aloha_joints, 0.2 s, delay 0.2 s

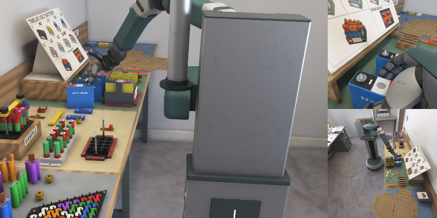R joints -45 69 71 -9 50, 574 562 913, -7 58 -81, 99 12 0, 60, tips 15 9 125, 21 84 125, 4 84 125. Torso joints 746. Base. Camera -996 176 1431, 93 3 -37, 5 -100 4
[-0.783, 1.200, 1.232, -0.159, 0.877, 0.62, 0.015, 0.009, 0.125, 0.021, 0.084, 0.125, 0.004, 0.084, 0.125, 0.746, 0.000, 0.000, 0.000]

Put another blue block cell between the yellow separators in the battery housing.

[-0.783, 1.212, 1.227, -0.166, 0.878, 0.60, 0.015, 0.011, 0.125, 0.021, 0.081, 0.125, 0.004, 0.082, 0.125, 0.746, 0.000, 0.000, 0.000]
